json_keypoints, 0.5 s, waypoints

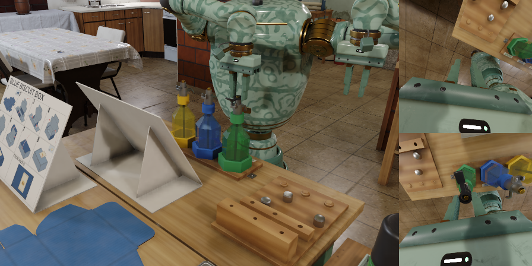R 432 103 254, -1 0 -100, -12 -99 0, 29. L 391 411 308, 1 0 -100, -1 -100 0, 25. Base. Camera 1355 536 590, -77 -48 -42, -53 85 1
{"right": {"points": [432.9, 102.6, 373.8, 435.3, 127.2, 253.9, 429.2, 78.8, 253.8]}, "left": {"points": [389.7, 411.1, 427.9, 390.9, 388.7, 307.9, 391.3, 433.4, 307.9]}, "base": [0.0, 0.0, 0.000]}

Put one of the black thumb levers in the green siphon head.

{"right": {"points": [432.4, 98.3, 372.2, 433.1, 108.7, 252.3, 430.6, 88.9, 252.2]}, "left": {"points": [389.8, 411.2, 427.8, 391.0, 388.8, 307.8, 391.4, 433.6, 307.9]}, "base": [0.1, 0.1, 0.000]}
